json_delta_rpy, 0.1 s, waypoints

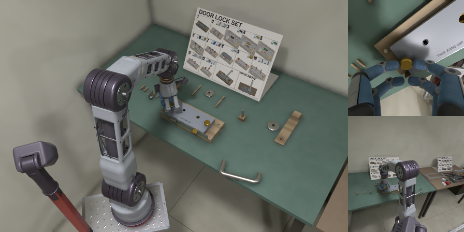R 656 -219 63, -6 8 -99, -98 -18 5, 25, tips 18 -20 129, 18 21 132, -18 11 128, -18 -11 128. Base. Camera -295 -185 1143, 64 -3 -77, -17 -98 -10

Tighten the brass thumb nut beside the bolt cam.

{"arm": {"position": {"x": -8.3, "y": -4.1, "z": 1.0}, "rotation": {"roll": 1.4, "pitch": -3.0, "yaw": 31.5}, "grip": 0.25, "thumb": {"thumb_x": 0.0, "thumb_y": -2.0, "thumb_z": 1.0}, "index": {"index_x": 0.0, "index_y": 3.7, "index_z": -0.1}, "middle": {"middle_x": 0.0, "middle_y": 9.0, "middle_z": 2.0}, "ring": {"ring_x": 0.0, "ring_y": -9.0, "ring_z": 2.0}}, "base": {"forward": -0.1, "left": 0.0, "turn_left": 0.0}}
